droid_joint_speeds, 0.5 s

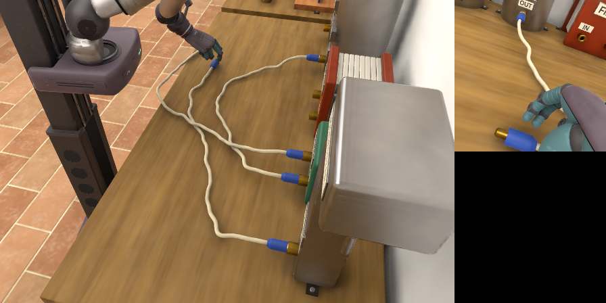R joints -19 66 50 122 -121 79 173, 350 325 49, 18 27 -95, 94 -32 8, 43, tips 15 18 124, 23 76 125, 6 76 125, -10 40 66, -21 39 60. Torso joints 864. Base. Camera 544 -916 803, -7 70 -71, 99 10 0

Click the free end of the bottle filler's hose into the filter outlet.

[0.03, 0.03, -0.07, 0.01, -0.14, -0.05, -0.02, 0.67, 0.000, 0.014, -0.001, 0.000, -0.009, 0.000, 0.000, -0.012, -0.001, 0.000, 0.000, 0.000, 0.000, 0.000, 0.000, 0.000, 0.000, 0.000, 0.000]
